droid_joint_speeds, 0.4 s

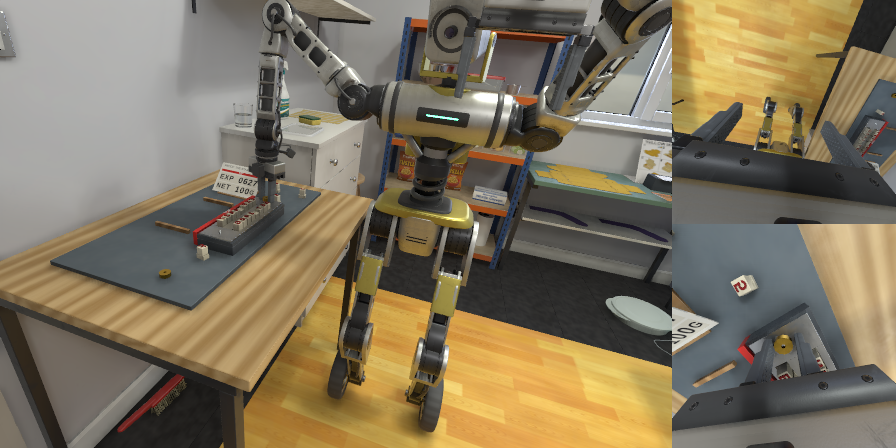R joints 8 131 -86 133 -94 11 -155, 81 -472 68, 0 0 -100, 31 95 0, 30. L joints 141 11 -121 63 141 -100 42, 458 83 464, 0 0 -100, 0 -100 0, 110. Torso joints 407. Base. Camera 1000 20 491, -87 -24 -43, -31 95 9

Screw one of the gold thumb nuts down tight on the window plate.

[0.26, -0.01, -0.11, 0.01, -0.05, 0.18, 1.97, 0.86, 0.00, 0.00, 0.00, 0.00, 0.00, 0.00, 0.00, 0.00, 0.000, 0.000, 0.000, 0.000]
